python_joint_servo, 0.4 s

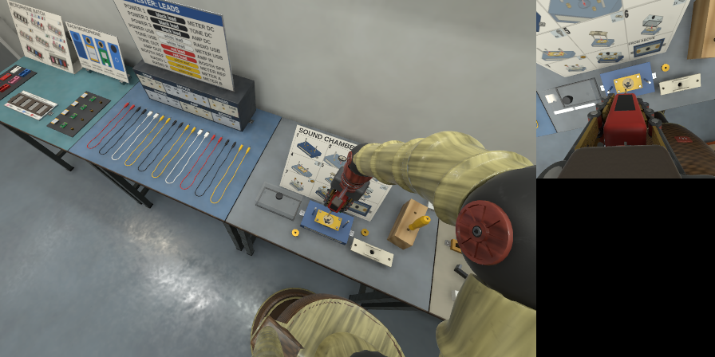R joints -31 1 38 106 0 35 29, 419 239 224, 0 0 -100, 4 -100 0, 41. Torso joints 314. Base. Camera 26 235 986, 38 29 -88, 61 -79 0
arm.servo_j([-0.547, 0.021, 0.660, 1.842, 0.007, 0.613, 0.499])
arm.gripper.move(0.041)
torso.move(0.314)
base.move(0.000, 0.000, 0.000)

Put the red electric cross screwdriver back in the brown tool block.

arm.servo_j([-0.374, 0.062, 0.639, 1.788, 0.000, 0.649, 0.332])
arm.gripper.move(0.032)
